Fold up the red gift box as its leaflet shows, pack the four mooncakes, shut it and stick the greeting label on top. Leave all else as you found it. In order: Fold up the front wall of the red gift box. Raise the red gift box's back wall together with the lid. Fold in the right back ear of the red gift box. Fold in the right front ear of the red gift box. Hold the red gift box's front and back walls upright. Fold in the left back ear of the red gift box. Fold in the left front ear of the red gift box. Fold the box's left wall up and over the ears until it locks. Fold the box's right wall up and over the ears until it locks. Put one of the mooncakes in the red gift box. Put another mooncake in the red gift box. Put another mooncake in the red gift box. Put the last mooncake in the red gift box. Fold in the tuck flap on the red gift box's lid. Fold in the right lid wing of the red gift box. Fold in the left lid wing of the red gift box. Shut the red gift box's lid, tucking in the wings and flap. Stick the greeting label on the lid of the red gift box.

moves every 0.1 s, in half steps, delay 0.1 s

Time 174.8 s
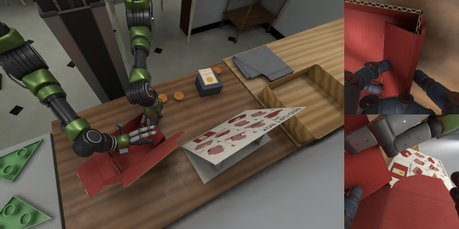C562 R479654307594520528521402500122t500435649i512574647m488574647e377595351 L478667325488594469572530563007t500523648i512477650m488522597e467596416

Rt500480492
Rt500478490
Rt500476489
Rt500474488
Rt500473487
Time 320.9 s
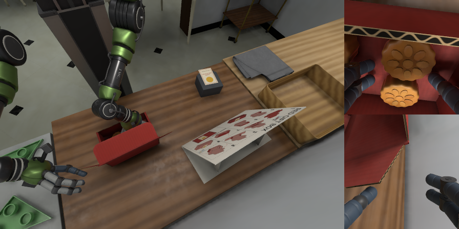C562 R427632265586547483534420450066t500458645i512541647m488541647e370580348 L460677316510596473588504547072t500545645i512456646m488456647e461580393

R501500559516502500500
R506506547529502502500t500500501
R516510532539504508500
R522514522545506511500
R526516513548504512500 Li500484501
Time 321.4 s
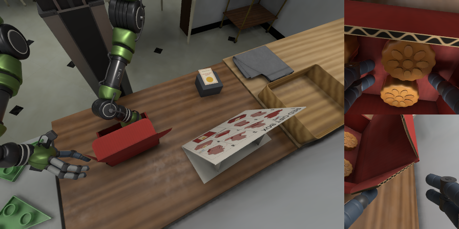C562 R428632275585551488534429438066t500458646i512541647m488541647e369581355 L460677316510596473588504547072t500545645i512456646m488456647e461580393

R528518509549500509500
R529518507543492503500
R528518505536484498500t500499500
R525518504526474490500
R524516502518468483500 Lt500501502
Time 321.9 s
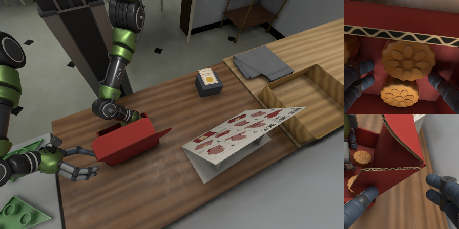C562 R433636277583555507539451422065t500459646i512541647m488541647e372579343 L460677316510596473588504547072t500545645i512456646m488456647e461580393

R526514501515464478500
R530512504517464477500
R539508503522468478500t500499500 Lt500501501
R548504503530474481500
R543500503529482486500 Lt500502500i500484500
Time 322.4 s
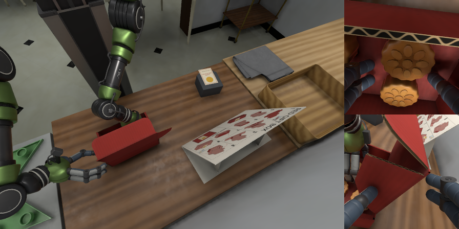C562 R438638279585541532550454426066t500458646i512541647m488541647e378573325 L460677316510596474588503547072t500545646i512456647m488456647e461580393

hold
hold
hold
R504500502
hold
